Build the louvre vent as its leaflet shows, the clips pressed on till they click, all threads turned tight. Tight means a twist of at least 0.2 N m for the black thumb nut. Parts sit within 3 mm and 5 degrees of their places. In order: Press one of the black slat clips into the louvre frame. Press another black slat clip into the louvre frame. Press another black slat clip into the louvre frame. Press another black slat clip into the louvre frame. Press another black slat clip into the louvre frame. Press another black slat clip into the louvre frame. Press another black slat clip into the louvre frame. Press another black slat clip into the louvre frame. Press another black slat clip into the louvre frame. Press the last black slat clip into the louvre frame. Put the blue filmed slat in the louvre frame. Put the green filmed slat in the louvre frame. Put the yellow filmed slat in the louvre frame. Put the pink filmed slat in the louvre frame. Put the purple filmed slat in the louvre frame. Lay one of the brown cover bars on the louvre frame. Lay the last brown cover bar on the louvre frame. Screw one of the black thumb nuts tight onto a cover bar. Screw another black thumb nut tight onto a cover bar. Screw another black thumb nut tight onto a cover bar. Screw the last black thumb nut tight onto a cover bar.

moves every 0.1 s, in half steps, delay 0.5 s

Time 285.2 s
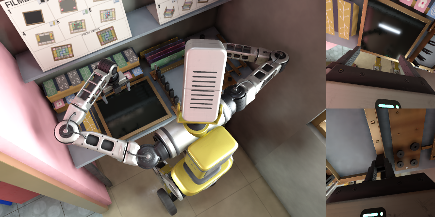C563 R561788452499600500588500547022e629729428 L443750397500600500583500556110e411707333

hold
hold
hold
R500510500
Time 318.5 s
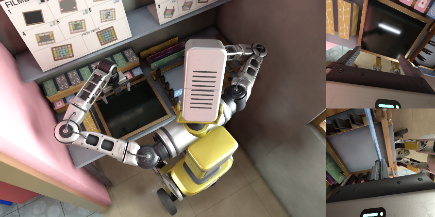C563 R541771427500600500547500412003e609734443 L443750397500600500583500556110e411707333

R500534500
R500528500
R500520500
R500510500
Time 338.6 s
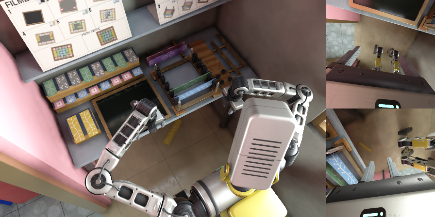C563 R578769384500600500538500407036e645734385 L484750348500600500588500547110e444707290

hold
hold
hold
hold
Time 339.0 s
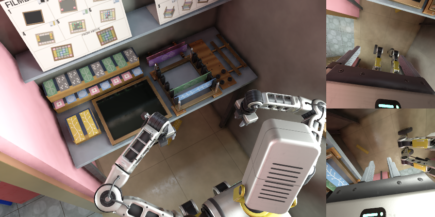C563 R588769370500600501535501406036e657734366 L494750336500600500589500545110e453707278

B500500501
B505500510
B514500526
B523501543
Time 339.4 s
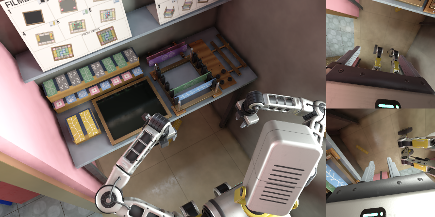C563 R589770369500600500535500406036e658734364 L494750336500600500589500545110e454707276

R495502502 L496502502 B528501553
B528501554
L499500498 B523501544
B514501527
R504498498
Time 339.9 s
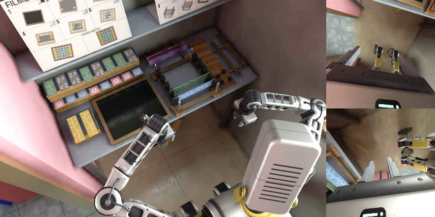C563 R584769372500600500538501408036e654734369 L491750335500600500588500548110e453707275

L504498500
hold
hold
hold
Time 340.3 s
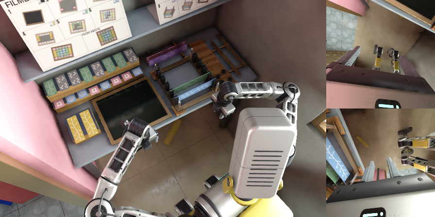C563 R562770382500600500551500414036e631734389 L475751331500600500580500560110e447707266

hold
hold
R500502500 L500502500
R500506500 L500506500
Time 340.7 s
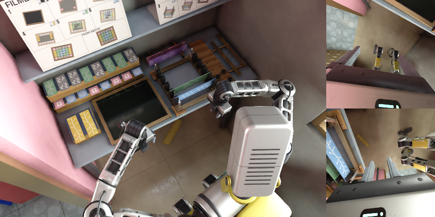C563 R560769382500600500553500415036e629734391 L474750330500600500579500562110e446707265

R500512500e500512500 L500512500e500514500
R500520500e500522500 L500520500e500522500
R500526500e498530501 L500526500e500528500
R500532500e500534500 L500532500e500532500
R500540500e500538500 L500540500e500538500
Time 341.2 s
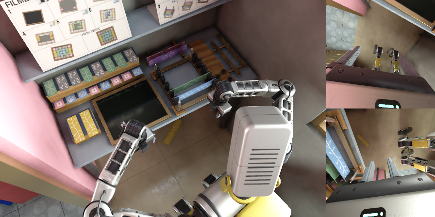C563 R560770382500600500553500415036e629734391 L474750330500600500579500562110e446707265

R500546500e502540499 L500546500e500542500
R500550500e502544499 L500550500e500546500
R500550500e502546499 L500550500e500548500
R500546500e500546500 L500548500e500546500
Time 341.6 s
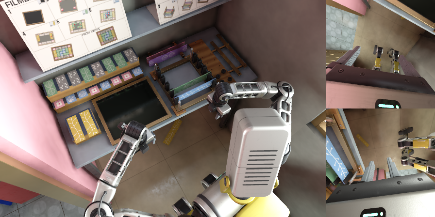C563 R560774382500600500553500415036e629738391 L474755330500600500579500562110e446711265

R500544500e500546500 L500546500e500546500
R500544500e500546500 L500542500e500544500
R500542500e500544500 L500542500e500544500
R500542500e500542500 L500542500e500542500
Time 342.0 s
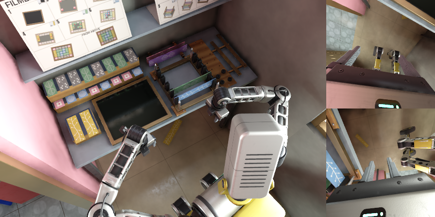C563 R560783382500600500553500415036e629747391 L474764330500600500579500562110e446720265

R498544501e500542500 L500544500e500542500
R500542500e500542500 L500542500e500542500
R500542500e500544500 L500542500e500542500
R500540500e500542500 L500540500e500542500
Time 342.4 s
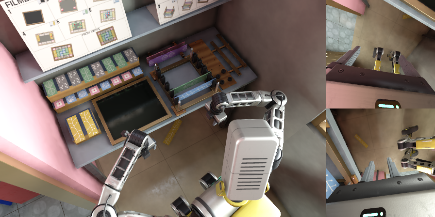C563 R560793382500600500553500415036e629757391 L474774330500600500579500562110e446730265

R500540500e500540500 L500540500e500540500
R500540500e500540500 L500540500e500540500
R500540500e500540500 L500540500e500540500
R500540500e500540500 L500540500e500540500
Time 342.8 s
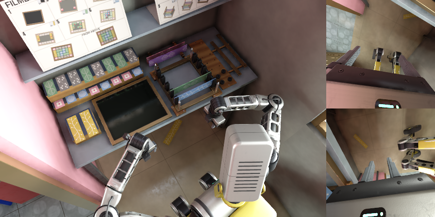C563 R560803382500600500553500415036e629766391 L474784330500600500579500562110e446739265

R500540500e500540500 L500540500e500540500
R500540500e500540500 L500540500e500540500
R500540500e500540500 L500540500e500540500
R500538500e500540500 L500538500e500540500
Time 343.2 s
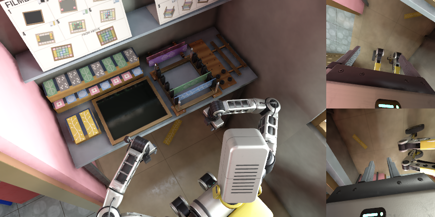C563 R560811382500600500553500415036e629775391 L474792330500600500579500562110e446748265

R500538500e500540500 L500538500e500540500
R500538500e500538500 L500538500e500540500
R500542500e500540500 L500542500e500540500
R500542500e500540500 L500542500e500540500
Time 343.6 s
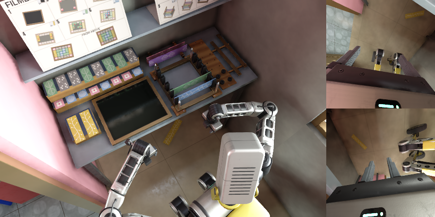C563 R560820382500600500553500415036e629783391 L474801330500600500579500562110e446756265

R500540500e500540500 L500538500e500540500
R500538500e500540500 L500538500e500540500
R500540500e500540500 L500542500e500540500
R500542500e500540500 L500542500e500540500
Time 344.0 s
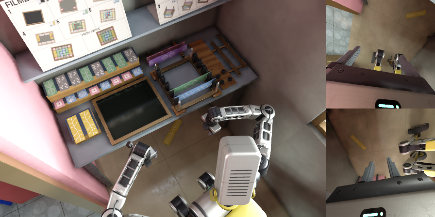C563 R560828382500600500553500415036e629792391 L474809330500600500579500562110e446765265

R500540500e500540500 L500540500e500540500
R501538502e500540500 L500538500e500540500
R500540500e500540500 L500540500e500540500
R500540500e500540500 L500540500e500540500
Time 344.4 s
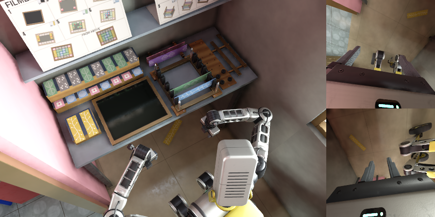C563 R560837382500600500553500415036e629800391 L474818330500600500579500562110e446773265

R500540500e500540500 L500540500e500540500
R500538500e500540500 L500538500e500540500
R500540500e500540500 L500540500e500540500
R500538500e500540500 L500538500e500538500
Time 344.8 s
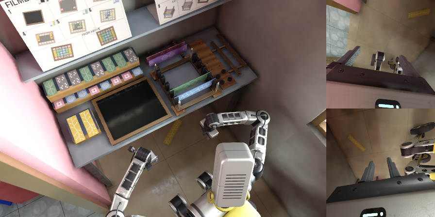C563 R560846382500600500553500415036e629809391 L474827330500600500579500562110e446782265

R500534500e498536501 L500534500e500536500
R500526500e498532501 L500524500e503532501
R500518500e498524501 L500518500e503524501
R500510500e498514501 L500510500
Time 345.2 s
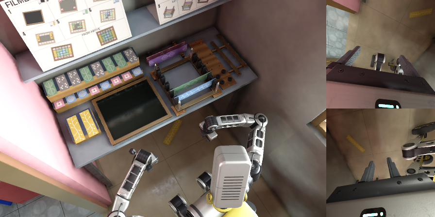C563 R560854382500600500553500415036e629818391 L474835330500600500579500562110e446791265

hold
hold
R501500502
R510486507505508502500 L500504500
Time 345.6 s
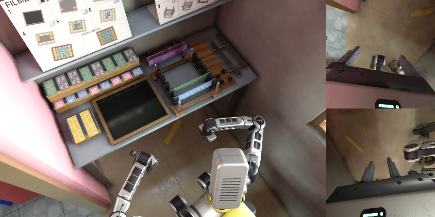C563 R560861382500600500553500415036e629825391 L474842330500600500579500562110e446798265

R520468515511516506500
R533444525516526512500
R541426534520532515500
R548416540523536518500
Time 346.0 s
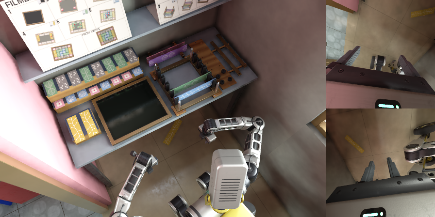C563 R560862382500600500553500415036e628827391 L474843330500600500579500562110e446800265

R550414539522538521500
R550412539521538523500
R551410541522538525500
R552412545520538526500
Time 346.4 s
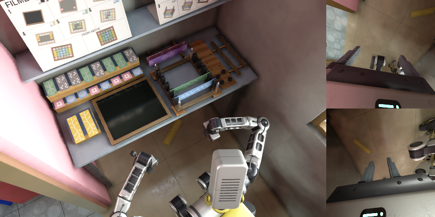C563 R564856385495600508543509410036e634824389 L474844330500600500579500562110e446800265

R551414547519538529500
R551418552517538534500
R554422557518536536500
R557428565517536538500
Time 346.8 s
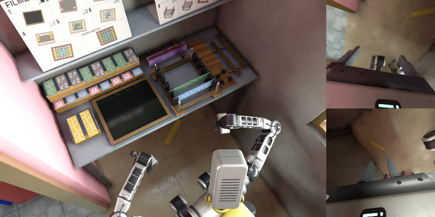C563 R575835395484594529510531405036e646818383 L474844330500600500579500562110e446800265

R557432569516536541500
R557440575513534545500
R557448580511532545500
R558454586509530546500
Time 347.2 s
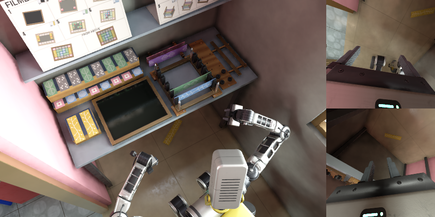C563 R587816405474584547475541412036e656816375 L474844330500600500579500562110e446800265

R556460587510528548500
R555466590508526549500e516506478
R549470592508524549500e506508493
R533484595505518541500
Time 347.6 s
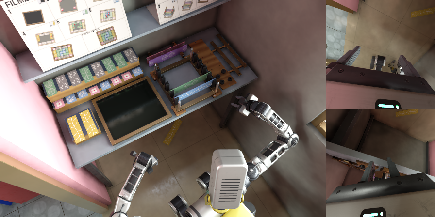C563 R597804418465571562446538425036e664816366 L474844330500600500579500562110e446800265

R513500590505514531500
R495512568504508518500
R486516543
R489510520
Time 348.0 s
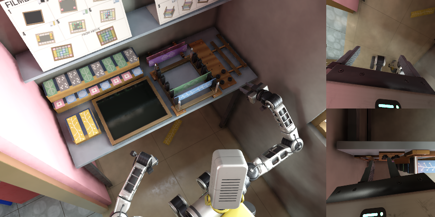C563 R611794439457550575419515443036e669816359 L474844330500600500579500562110e446800265

R492506508
hold
hold
R490510513
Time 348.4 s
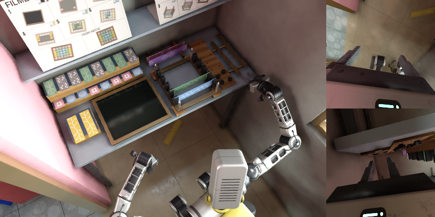C563 R614793455455540580413501451036e667817362 L474844330500600500579500562110e446800265

R484520529
R478526538
R476526541
R479526537498500501500
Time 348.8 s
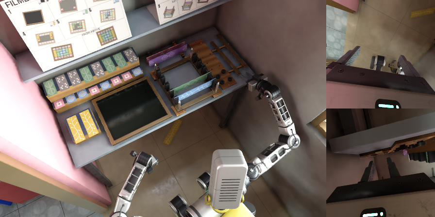C563 R613795457455539580413500451036e666817363 L474844330500600500579500562110e446800265

R482522530
R490512517
hold
hold
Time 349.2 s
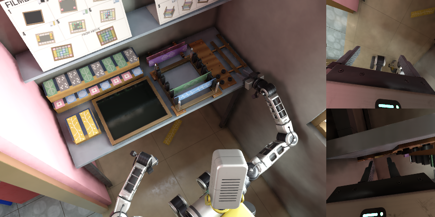C563 R609799464455539580413500451036e664817366 L474844330500600500579500562110e446800265

R499500498500500500464
hold
hold
hold
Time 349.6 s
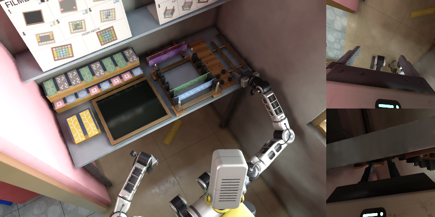C563 R606803469455540580413500451036e661817370 L474844330500600500579500562110e446800265

hold
hold
R499482494
R500460485
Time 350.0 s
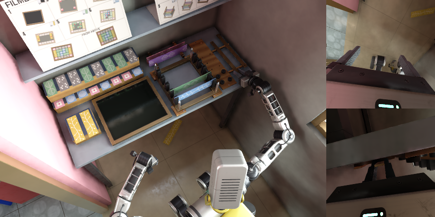C563 R606803469455540580413500451021e661817370 L474844330500600500579500562110e446800265

R498434477503498501500
R500418470503496503500
R499406463503496503500
R497404462503496501500
R497408464
R497416469503498501500
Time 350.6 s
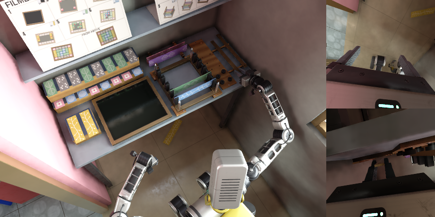C563 R606797467455540580413500451021e660817371 L474844330500600500579500562110e446800265

R498434475503498501500e474472516
R499456483503498501500
R501478493
hold
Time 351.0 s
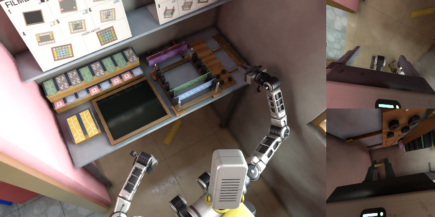C563 R606778459452539579415500448021e655814376 L474844330500600500579500562110e446800265

hold
hold
R489500485500492500500 L498518490
R476500469500484500500 L497538479500502500500
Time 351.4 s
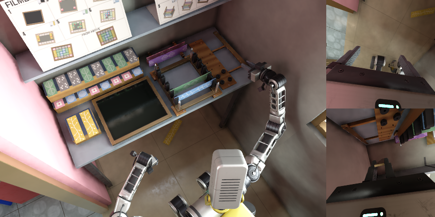C563 R605765454451538578415500447021e648808380 L474844330500600500579500562110e446800265

R462500449500474500500 L496556471
R454504435500468500500 L494562467500502500500
R451504423500464500500 L493566464500502500500
R452502416500462500500 L493566464500502500500
R455502413500460500500 L494566466500502500500
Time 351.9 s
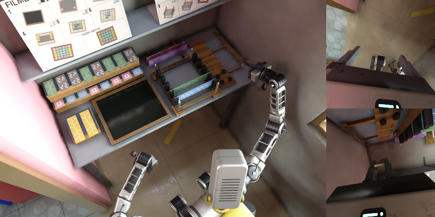C563 R605766453449538577416500445021e648808380 L474845330500600500579500562110e446801264

R458502409500460500500 L495566465500502500500e497524462
R463504407499462498500 L495566465500502500500e499524468
R467504405499462498500 L494566466500502500500e499522463
R473504403500460500500 L494566466500502500500
